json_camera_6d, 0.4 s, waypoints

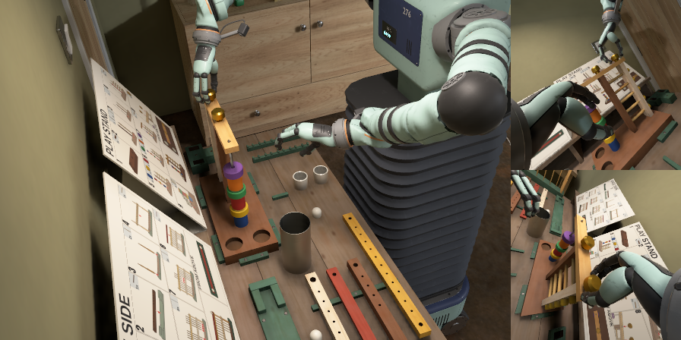R -108 -180 1142, 10 76 64, -36 63 -69, 32, tips 12 17 104, 18 62 106, 4 62 105. L 83 -50 1079, -46 45 76, 88 34 33, 46, tips 13 -10 104, 18 -69 105, 3 -69 105. Base. Camera 882, -9 -76 -64
{"right": {"position": [-0.108, -0.180, 1.142], "rotation": [0.928, 0.164, -0.335, -0.360, 0.628, -0.690], "gripper": 0.032, "thumb": [0.012, 0.017, 0.104], "index": [0.018, 0.062, 0.106], "middle": [0.004, 0.062, 0.105]}, "left": {"position": [0.083, -0.050, 1.079], "rotation": [0.107, -0.823, 0.558, 0.879, 0.341, 0.334], "gripper": 0.046, "thumb": [0.013, -0.010, 0.104], "index": [0.018, -0.069, 0.105], "middle": [0.003, -0.069, 0.105]}, "base": [0.000, 0.000, 0.000]}

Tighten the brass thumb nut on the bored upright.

{"right": {"position": [-0.108, -0.181, 1.143], "rotation": [0.916, 0.191, -0.353, -0.391, 0.624, -0.676], "gripper": 0.000, "thumb": [0.012, 0.027, 0.105], "index": [0.018, 0.049, 0.106], "middle": [0.004, 0.050, 0.105]}, "left": {"position": [0.083, -0.050, 1.079], "rotation": [0.107, -0.823, 0.558, 0.879, 0.341, 0.334], "gripper": 0.047, "thumb": [0.013, -0.010, 0.104], "index": [0.018, -0.069, 0.105], "middle": [0.003, -0.069, 0.105]}, "base": [0.000, 0.000, 0.000]}
